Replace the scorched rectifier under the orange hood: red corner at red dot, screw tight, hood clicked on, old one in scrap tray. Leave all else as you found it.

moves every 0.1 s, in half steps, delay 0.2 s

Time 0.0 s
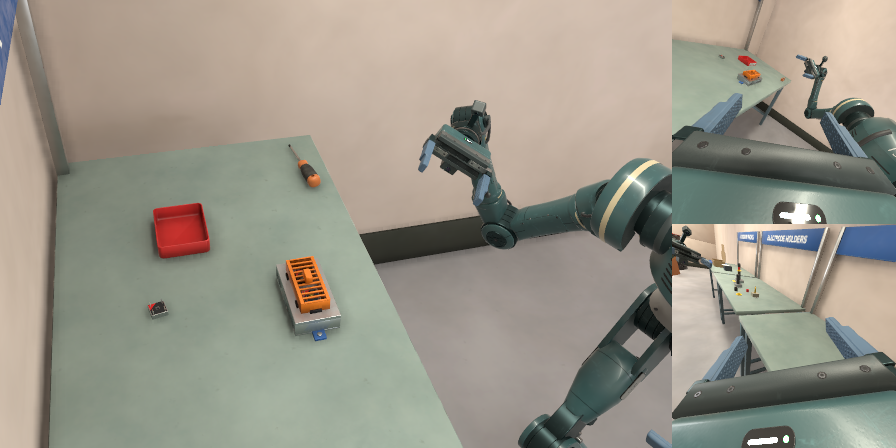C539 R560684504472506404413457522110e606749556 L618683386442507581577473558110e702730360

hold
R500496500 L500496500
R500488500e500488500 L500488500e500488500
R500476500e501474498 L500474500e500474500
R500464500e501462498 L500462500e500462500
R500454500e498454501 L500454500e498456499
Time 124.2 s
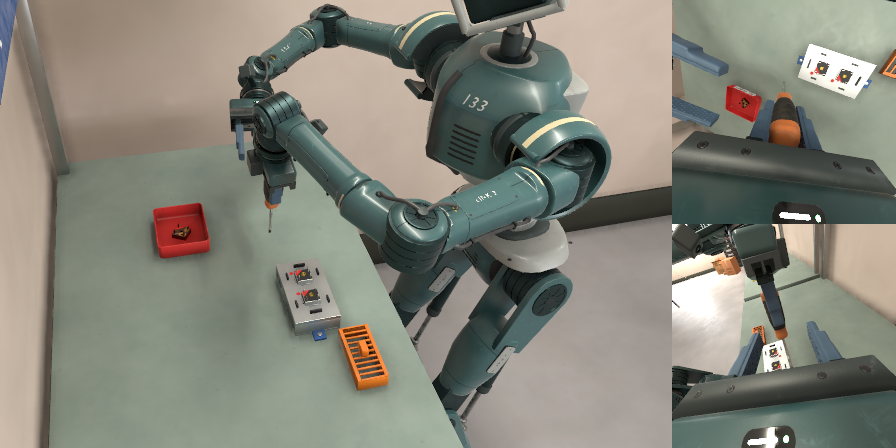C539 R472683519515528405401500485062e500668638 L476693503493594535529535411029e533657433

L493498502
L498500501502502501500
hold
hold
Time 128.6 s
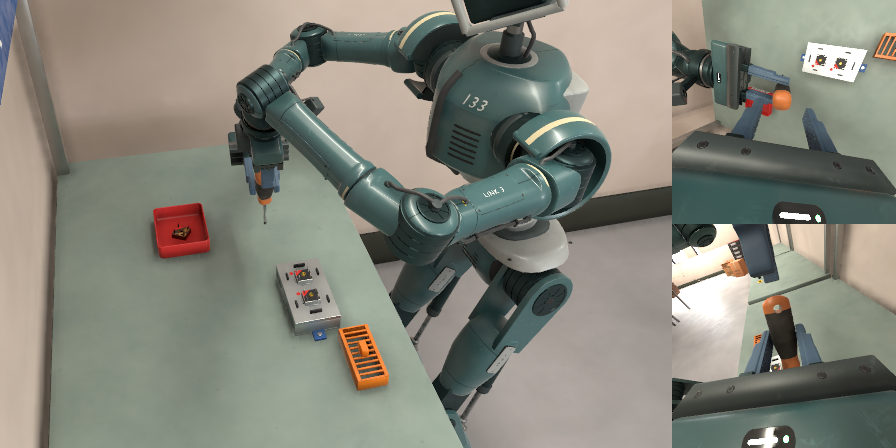C539 R476688500520526406402504480033e490673623 L476671492495591540523540411056e537648428

L538540440499470483500
L541546445499468481500e549518452
L542548450502468480500
L542546454502468480500
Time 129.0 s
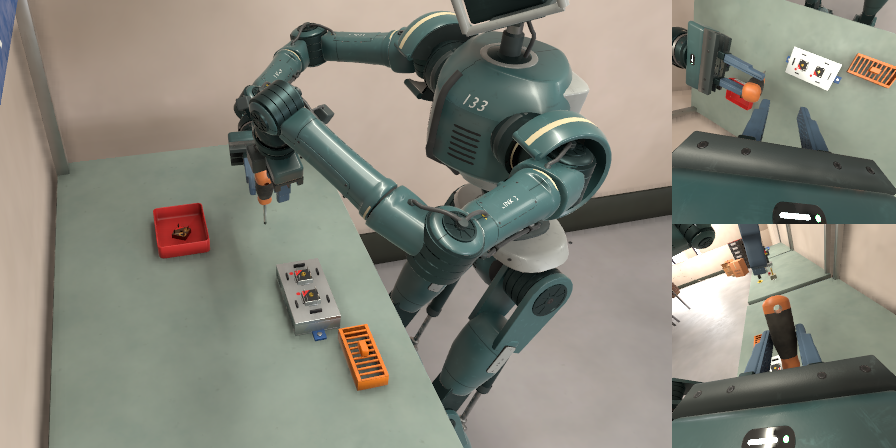C539 R476688500520526406402504480033e490673623 L484677479498592539546536419040e546652418

L544546456503468482500
L545544461505470483500
L545544465505470483500
L542544469505468483500
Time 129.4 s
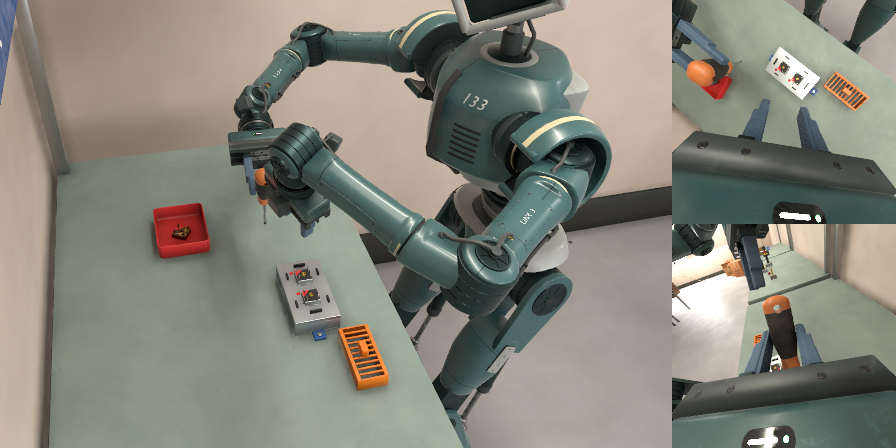C539 R476688500520526406402504480033e490673623 L493687470500591541569530434040e558657410

L542544470507468481500
L541544474509468484500
L542544479509468484500
L539544482511470484500
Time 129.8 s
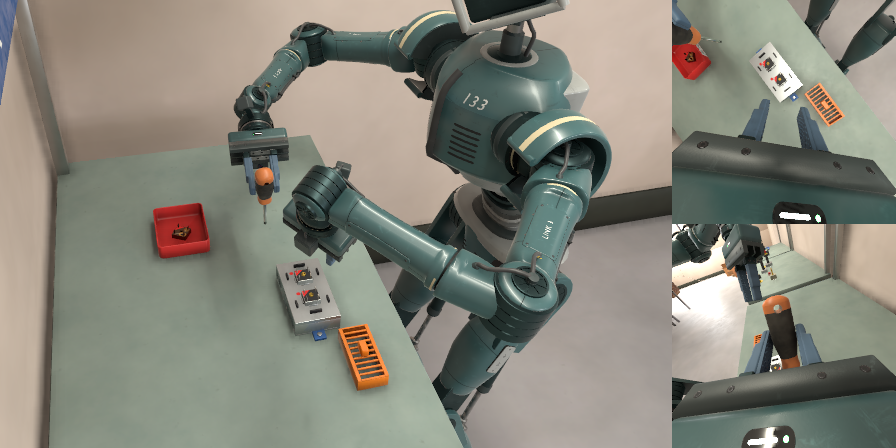C539 R476688500520526406402504480033e490673623 L503696463502588547586523454040e570662404

L536544483511470484500
L535544487512468487500
L532542489512468487500
L532542490514468487500
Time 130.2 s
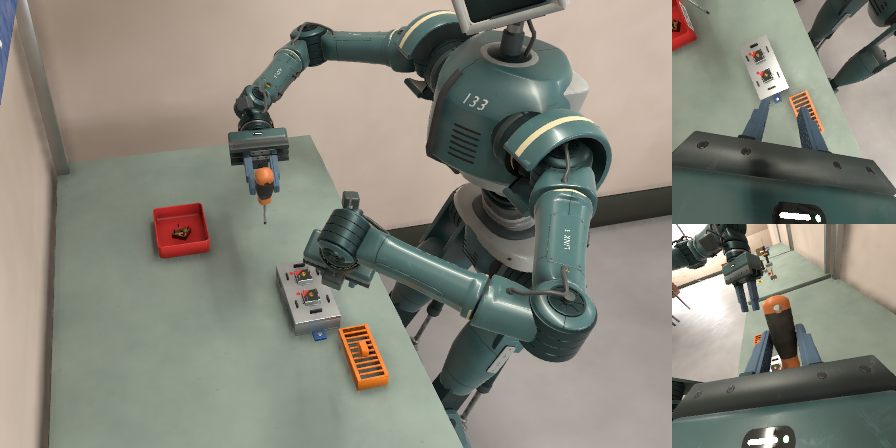C539 R476688500520526406402504480033e490673623 L511706459499584554596516477040e583665401

L529544492513468489500
L525544493515468490500
L523542494515470492500
L520542495515470492500
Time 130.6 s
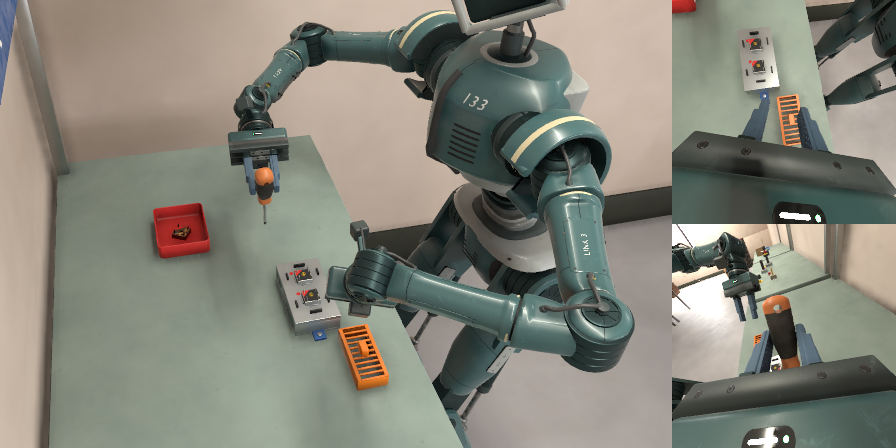C539 R476688500520526406402504480033e490673623 L518715458492579561600508502040e595667400

L518544497515472492500
L511546497512478495500
L507546498507486498500
L504536499502494499500
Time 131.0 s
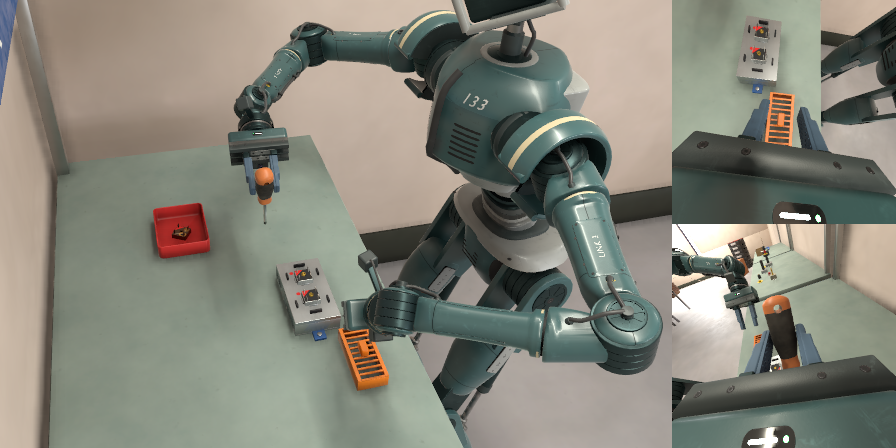C539 R476688500520526406402504480033e490673623 L522726457482571568597501526040e602667401

L500522500
L500510500
hold
hold
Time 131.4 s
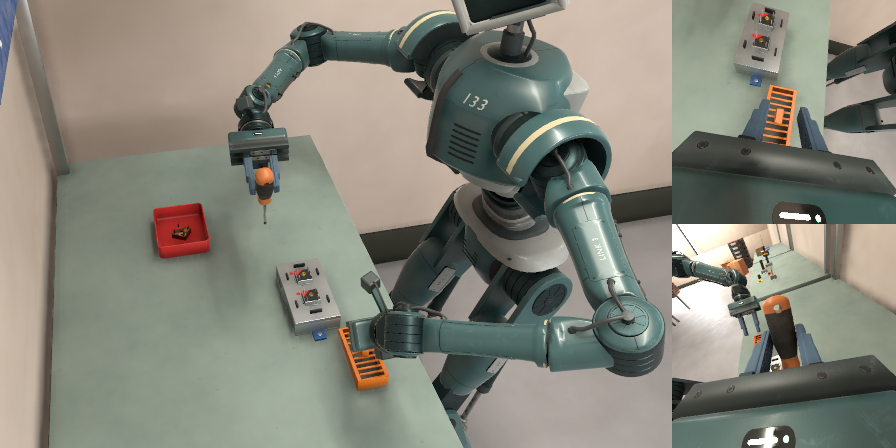C539 R476688500520526406402504480033e490673623 L522731457480571568596500528040e602669401

hold
R502500501
R504502501502498501500
R507504504504496501500
R512504508506494502500e501502502
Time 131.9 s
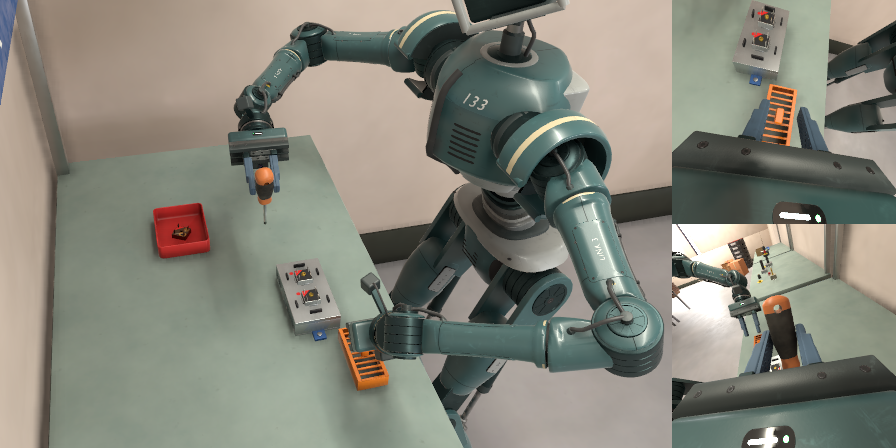C539 R476688500520526406402504480033e490673623 L523732457480571568596500528040e602669401

R517508513508494502500e505508506 Le496494499
R520512518512492503500e508512509
R520514525513490504500e510516509
R521518529516490503500e512520510
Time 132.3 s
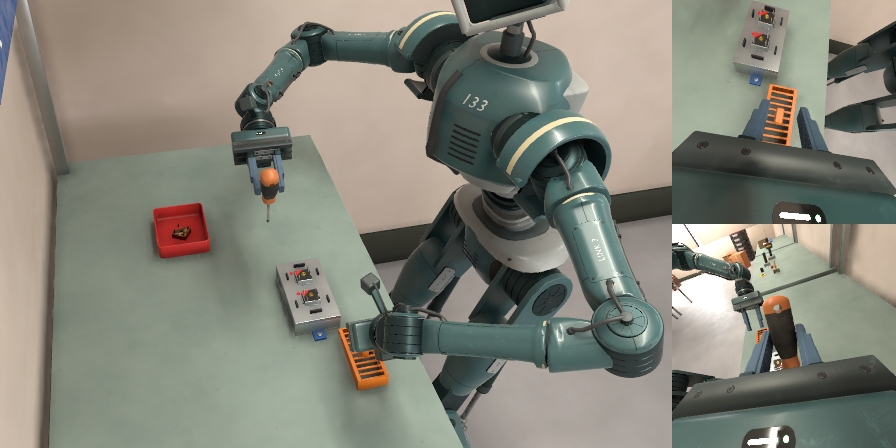C539 R479690503525533409403503475033e491674624 L522731456480571568596500528040e602668401

R519520535518490503500e516528511
R516524540519490506500e518528511
R513530548521492508500e521530514
R511534555523492509500e525532515
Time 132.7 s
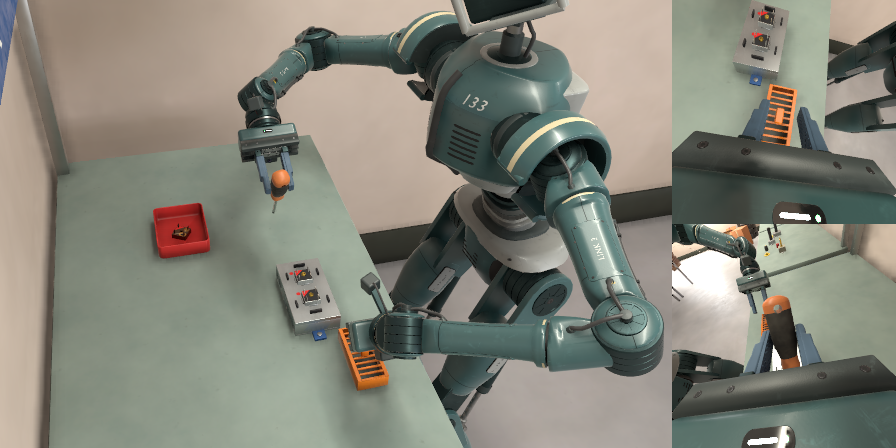C539 R483695510530545416405503468033e494679626 L523731456480571568596500528040e602668401

R511540563524492509500e529536517
R509546571526494510500e532536518
R508552581530494511500e538536521
R506554589530494511500e541530524
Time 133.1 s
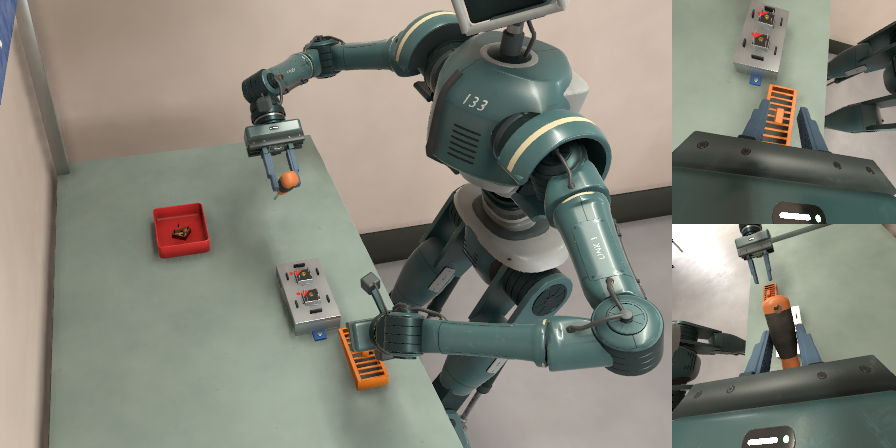C539 R485703524529561427407502464033e501687630 L523732456480571568596500528040e602668401

R505556597530494513500e546522530
R504554601530496513500e550516535
R506550602530496513500e552508538
R507546600526498510500e551498540
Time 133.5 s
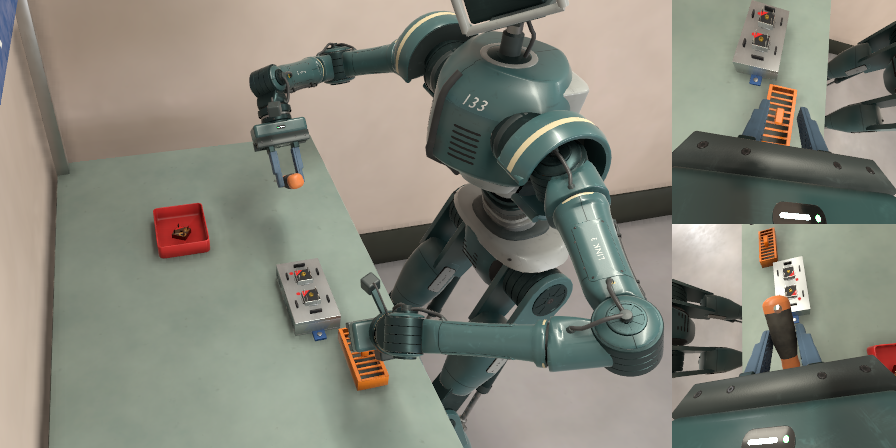C539 R485714541526576441408501462033e511692637 L522731456480571568596500528040e602668401

R508538594524498509500e550488542
R509530586521498508500e547480539
R509524576517498507500e542474535
R508518567515498506500e537474531
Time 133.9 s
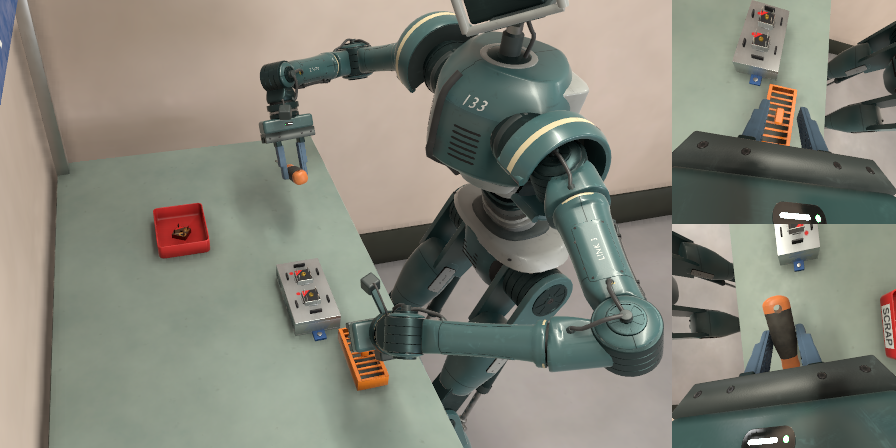C539 R486723562519588456408501461033e521689646 L522731457480571568596500528040e602668401

R506514558513498506500e532478526
R508510552511500505500e532482520
R507508548509500505500e531488515
R506506545510500503500e528492512
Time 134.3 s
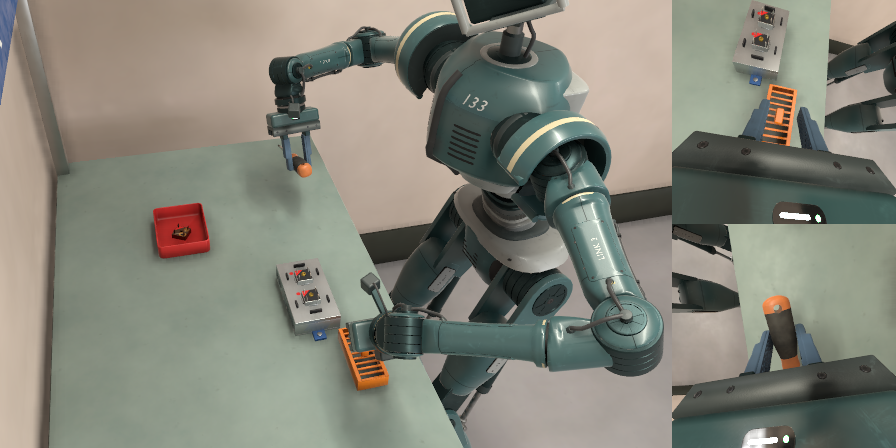C539 R488727576515593465408500460033e529685652 L523732456480571568596500528040e602668401

R506504545510500503500
R508504546509500505500
R508502546509500505500
R508500544508500502500e531502507
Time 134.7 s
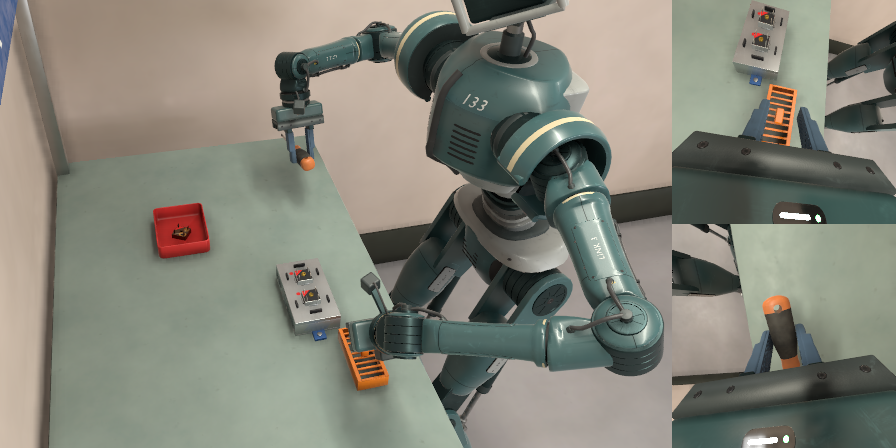C539 R489728586512595471408500461033e536684654 L522732456480571568596500528040e602668401

R507500542508500502500e527500506
R506500537508500502500e524504503
R505498533508502502500e522504502
R504496528506502502500e520500504
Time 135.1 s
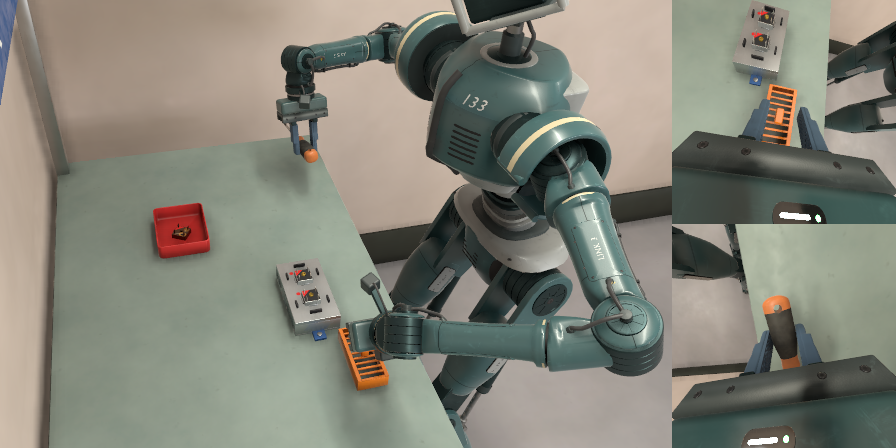C539 R490728595510597477408500461033e543686655 L523732457480571568596500528040e602668401

R504498522504500501500e515496504
R504498516
R502498509502500501500
hold
